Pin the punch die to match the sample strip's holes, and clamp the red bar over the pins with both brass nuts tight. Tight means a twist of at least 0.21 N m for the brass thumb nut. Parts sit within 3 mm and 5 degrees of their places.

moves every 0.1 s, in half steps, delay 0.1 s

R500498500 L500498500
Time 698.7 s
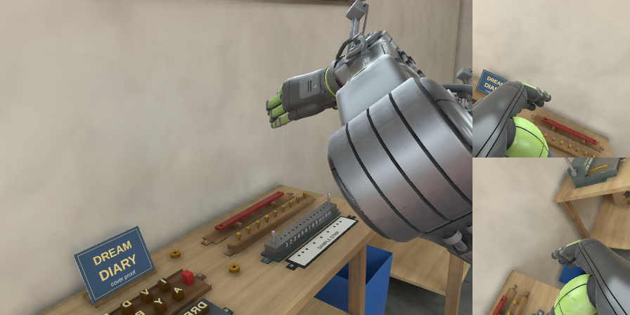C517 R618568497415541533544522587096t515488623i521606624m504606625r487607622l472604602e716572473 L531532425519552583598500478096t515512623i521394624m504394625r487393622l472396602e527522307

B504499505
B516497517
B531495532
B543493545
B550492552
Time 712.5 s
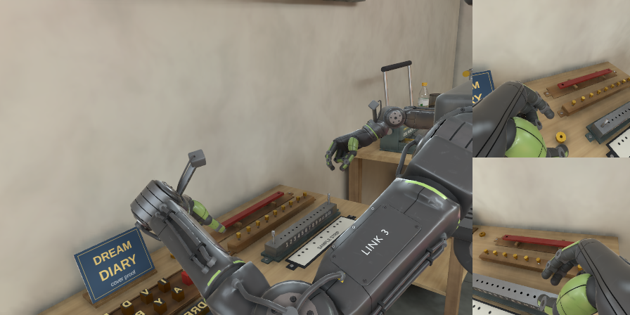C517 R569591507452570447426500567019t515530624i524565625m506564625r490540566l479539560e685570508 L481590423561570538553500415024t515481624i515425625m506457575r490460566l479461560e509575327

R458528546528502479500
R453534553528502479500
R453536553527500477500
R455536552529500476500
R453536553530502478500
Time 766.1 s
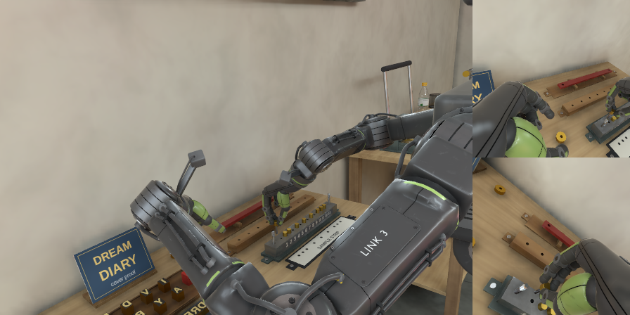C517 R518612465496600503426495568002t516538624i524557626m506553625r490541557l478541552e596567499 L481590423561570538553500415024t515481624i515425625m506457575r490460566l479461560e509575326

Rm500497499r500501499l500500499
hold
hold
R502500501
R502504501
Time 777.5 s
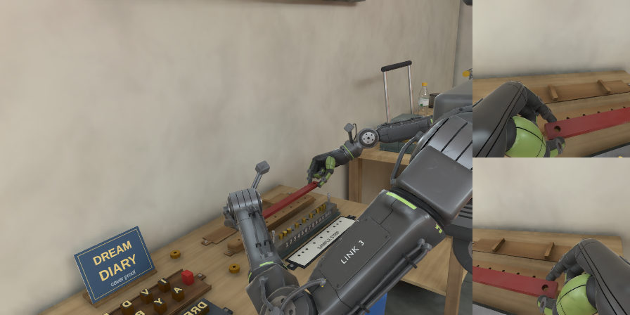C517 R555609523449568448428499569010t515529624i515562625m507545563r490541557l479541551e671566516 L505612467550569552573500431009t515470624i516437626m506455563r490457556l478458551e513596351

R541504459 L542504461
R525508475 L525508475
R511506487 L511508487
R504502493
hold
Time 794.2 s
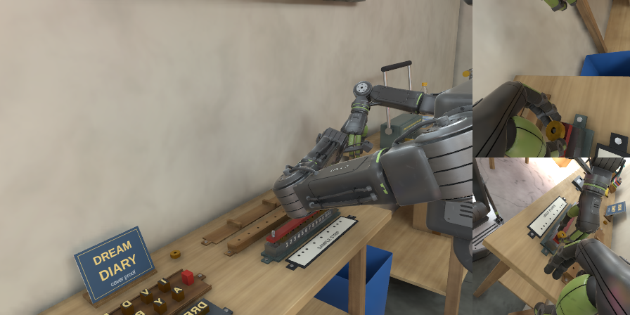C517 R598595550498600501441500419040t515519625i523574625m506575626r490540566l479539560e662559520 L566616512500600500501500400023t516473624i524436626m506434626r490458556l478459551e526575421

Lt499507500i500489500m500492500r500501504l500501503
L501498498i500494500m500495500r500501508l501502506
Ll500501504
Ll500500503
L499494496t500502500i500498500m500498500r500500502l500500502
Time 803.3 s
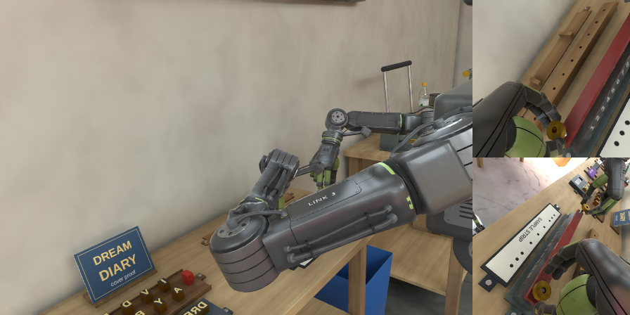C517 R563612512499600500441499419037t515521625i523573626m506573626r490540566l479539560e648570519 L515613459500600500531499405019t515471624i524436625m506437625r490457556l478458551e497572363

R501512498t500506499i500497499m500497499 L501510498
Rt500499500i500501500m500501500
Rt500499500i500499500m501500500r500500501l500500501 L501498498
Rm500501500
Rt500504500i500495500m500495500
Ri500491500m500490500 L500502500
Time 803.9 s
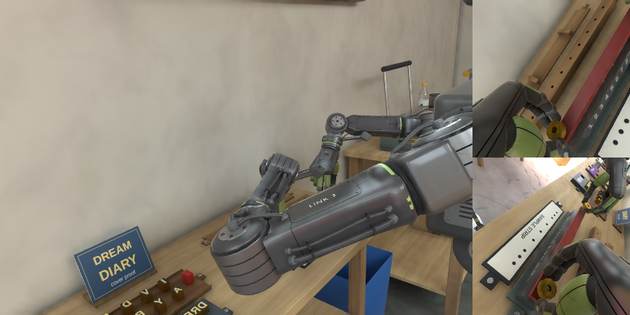C517 R563614512498600500441499419033t515523624i523571625m507571625r490540566l478539560e648571518 L515615459500600500531499405019t515471624i524436625m506438625r490457556l478458551e498573363

Ri500496500m500496500 L502506500
Rt500504500i500496500m500495500 L501506498
R501498498500506502500t500502500i500499500m500499500r500500499 L501500498500506500500
R501498498500540502500t501509498i500496499m500495499r500500498l501500498 L502500500500534500500
R500498500500576500500t501515496i499493498m499493497r500500497 L504500499500564500500t501484495m500505498
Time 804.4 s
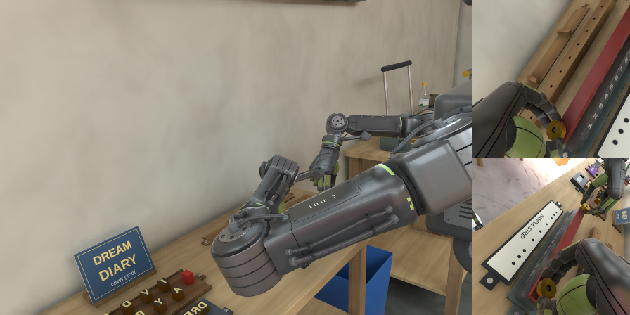C517 R563614512498600500440499420023t515527625i524565625m506565626r490540566l478539560e649571518 L515616459500600500529499404019t515471624i524436625m506438625r490457556l478458551e498573363

R501498498500588500500t502517495r500500497l501501497 L503500497500578500500
R501498498500584502500t503517495i499491498m499492497r500500497l501500497 L501500498500580500500
R501496498499580502500r500500497 L501500498500584500500
R501496498498580500500r500500497l500500498 L501500498500588500500
R500498498500580500500t504516495i498491497r500500497l500500498 L501500498500594500500
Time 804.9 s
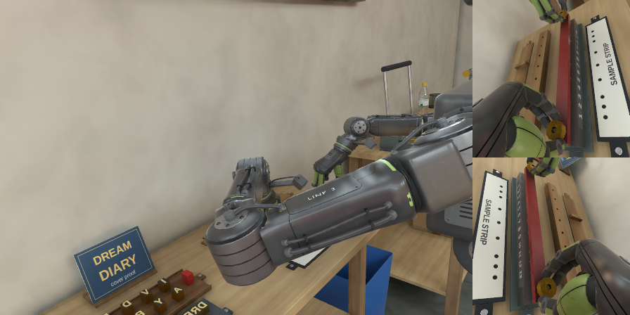C517 R564614512498600501402498480019t513529624i524564625m506563625r490540562l479539556e663570517 L515616459500600499462499407019t515471624i524436625m506437625r490457556l478458551e496568363

R501498498500582500500r500500497l500500498 L501500498500600500500
R501498498500586500500e478522495 L501500498500604500500
R500498498500592500500r500501498l500501498 L501500498498604500500
R500498498500596500500 L503500497498604500500
R501498498498600500500 L501500498500604500500
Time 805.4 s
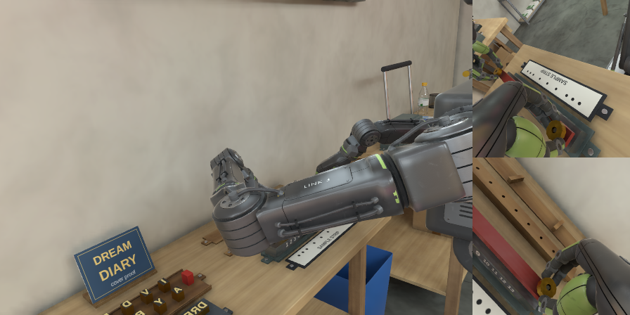C517 R564615512498600500416498554019t514529624i524564625m505562625r491540558l479539553e660575515 L515616459501600500404500474019t515471624i524436625m506438625r490457556l478458551e498568382

R501496498500602500500t505516495r499501499l500501499e407542484 L501500496500604502500e532474593
R500496498500598498500t503512497i499493498m500495498 L501500496499602502500t501487497i499507498m500504499e529458583
R499498496500584498500t501504499i500498499m500498499r500500499e413522481 L501500496499588502500t500496499i500502499m500501499e524450570
R499496494500570498500t500499500i500501500m500501500r501499501l500499501e427462512 L501498498500572502500t500501500i500499500m500499500e519452553
R499496496500562498500t500497500i500504500m500503500e435404537 L500498498500564500500t500503500i500497500m500497500
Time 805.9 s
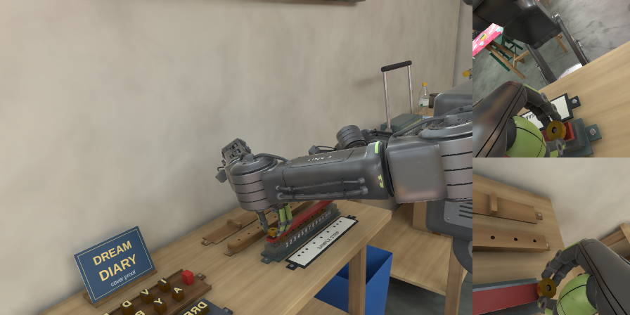C517 R564615513497600500487500599019t514528624i524564625m505562625r490541557l478541552e639585511 L516616459501600500420501560020t515472624i524437625m506438625r490457556l478458551e505559405

R502496500500544498500t501495500i500505500m500504500e454414530 L499498496500544500500t500505500i500495500m500495500
Rt501492500i500508500m500508500r499500503l501499503 L499500496500518500500t500508500i500492500m500490500r500502504l500502504
R501498498500504498500t502494500i500505500r499499504l501499504 Lt500505500m500490500l500501503
Rt501497500m501505500l500500503 L501498498t500502500i500496500m500495500r500502507l501502506
Rt501500500m501501500r500501504l500500502 L501496498500498502500l500500503
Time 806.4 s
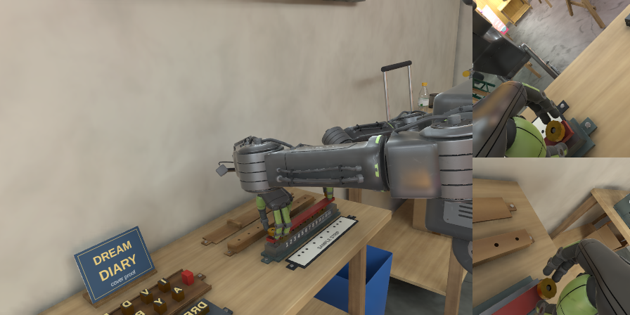C517 R564615513497600500518500598033t514522624i524571625m505570625r490540559l479539554e630571516 L515617459501600499443501582034t515478624i524429625m506430625r490458558l478459553e508555410

R500496498502468500500r500501504l500500502e520468516 L501498498500468502500i500501500l500500503
R500498498502424500500l501499502 L501498498500426500500r500500502l500500502e479506464
R504498499501400498500l500500502 L501498498502400500500r500500502
R503498497500392498500r500500501l500500502 L501496498502392500500r500500502
R501496496500392500500 L501496498502392500500l501500501e461510411
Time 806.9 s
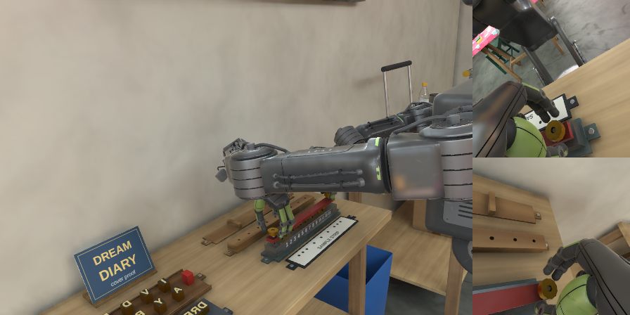C517 R564615512498600500483499599036t515521624i524572625m506572625r490540565l479539558e641564520 L515617459500600499418501558037t515479624i524428625m506427625r490459564l478460558e503557402

R501496496502392500500 L501498498502392500500r500501501
R501498498502398500500 L500498498502394500500
R500496500500406502500 L500496498501398498500l500501501e479496406
R500496500498414500500 L500498498502404500500
R500496500500424500500e507460504 L500496500502412500500
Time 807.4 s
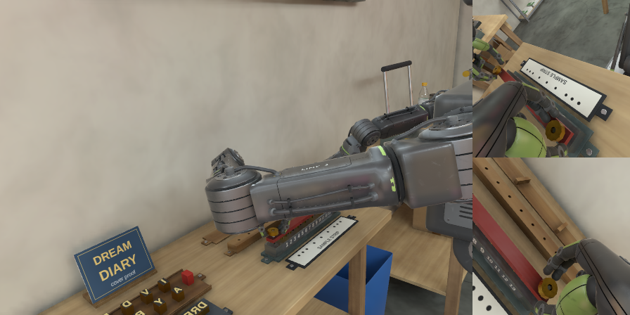C517 R564615512499600501406499534036t515521624i524572625m506572625r490540566l478539560e661557521 L516617459500600498411499455036t515479624i524428625m506427625r490460566l479461559e495558378

R500498500500432500500 L502498500504416499500
R500496502500434500500e489480505 L501498498502422500500
R502498500500434500500 L503498497502430500500
R501498498500430500500 L504496499502432500500
R501498496498422500500 L502496500500430498500
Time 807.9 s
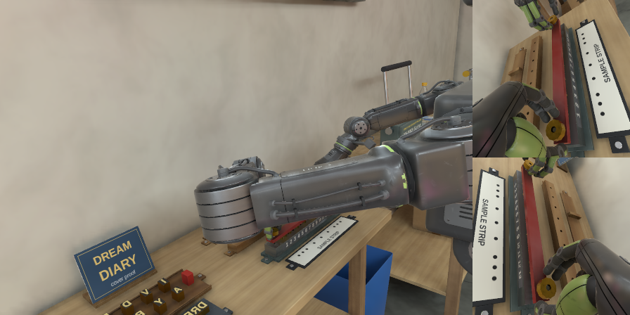C517 R564614512499600501404499471036t515521624i524572625m506572625r490540566l478539560e660550522 L515617459500600499466499406036t515479624i524428625m506427625r490460566l479461560e493554364

R499498496498414500500 L500498498500426498500
R500498498500404500500 L500500498500420500500
R501498498500396500500e407508499 L500498500500412502500
R501498498500392500500 L500496500500404502500
R500496498500390500500 L500498500500398500500
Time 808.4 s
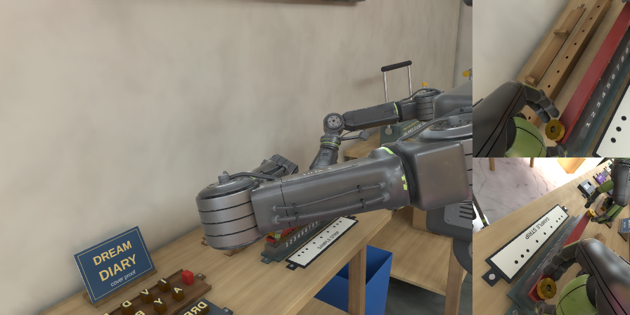C517 R563615512498600500457499410036t515521624i524572625m506572625r490540566l478539560e643555522 L515617459501600499536499407036t515479624i524428625m506427625r490460566l479461560e493557366

R501498498502392500500 L500498500500394500500
R501498498502392500500t500506500i500493500m500493500e405492474 L500498498500392502500t500493500i500508500m500506501e528530596
R502498500502392500500t500511500i500489500m500489500 L501498498498392500500t500489500i500511500m500511501e533520599
R502498500504392499500t500508501i500493500m500496500 L503498497498392500500i500506500e531492599
R504500499504392499500t500503499i499500499m500499499l501500499e443472477 L503500497498392500500t500501500i500505500e530470594
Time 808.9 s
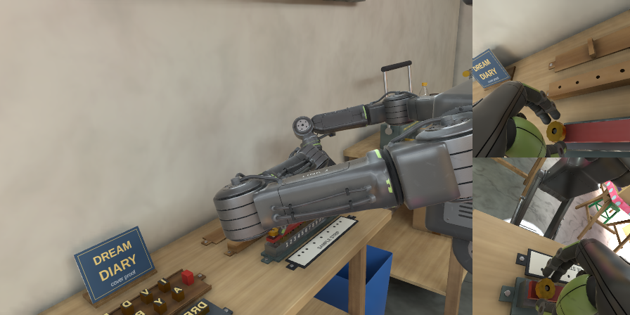C517 R563614512497600499553500415026t515525624i524566625m507567625r490540566l478539560e618554517 L515616459501600501597499478026t515474624i524434626m506432626r490460566l479461560e499565387

R502498500504402499500t501508497i499499498m500499498r500500497l501500498 L501498498498400500500t502496499i499503499m500501499e526454580
R502496500502440500500t501514495i499495498m499495497l501500497 L501496498498438500500t503489497i499507498m500503498r500499498l500499498e517464549
R501498498502488500500r500500497 L501496498498486500500t503481494i498507497m500506496r500500497l501500497
R503498497502544500500t499510498i499494499m500495499r500500497l501500497 L501496498498544499500t502485496i499506498m500506497
R503498497500586500500t499507499i499496500m500496500r500500497 L499496496500586500500t501488497r500500497l501499497e469466450
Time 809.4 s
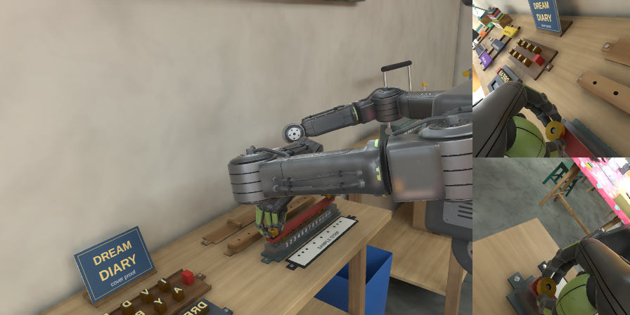C517 R563615512498600500593502464020t516529623i524565624m506564624r490540563l479539557e610550514 L515617459500600500591500541020t515472624i524438625m506436625r490460564l479461558e504558403

R501498498498606500500t500508498i499496499r500500497l500500498 L499496496500606500500t501487497i499507498m500506498r500500497l501499497
R501498498500608500500t501511497i499496499m500496499r500500497l500500498 L500496498500608500500t500485496i499508498m500507498
R501498498500608502500t502513496i499495498m500495498l500500498e572510525 L500496498500610500500t500483495r500500497l500500498e468468413
R500498498500608502500t502511497i499496499m500496498r500501497l500501498 L500496498500608500500t500482495i499509498m500508497l500500498
R500498498500608502500t502513497i499495499m500495498e594502522 L501498498500606500500r500499497l500500498e482474412
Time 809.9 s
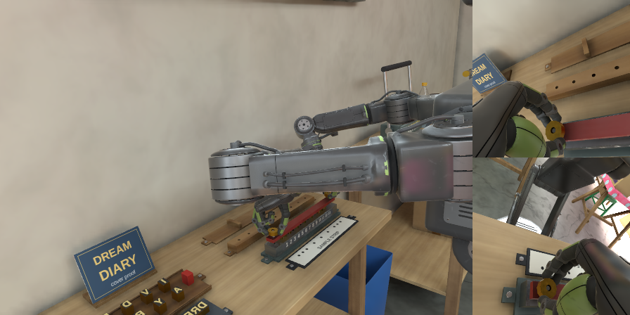C517 R563615513498600500529501404020t514529624i523564625m506564625r491540559l479539554e624554519 L515617459501600499588499453019t516471624i524438625m506436625r491460560l479460554e495550385

R501498498500608502500l500501499 L501498498502604500500l500499498
R501498498499608502500t501512497r499501499l500501499e598492511 L501498498502598500500e494470442
R500498498499604502500t501510498i500496499m500496499 L500498498502590500500t501483495r499499499
R500498498499588502500t502512497r499501499l500501499 L500498498502576500500
R500498498500572502500t502510498r500501499l500501499 L500498498502562500500r499499499l500499499
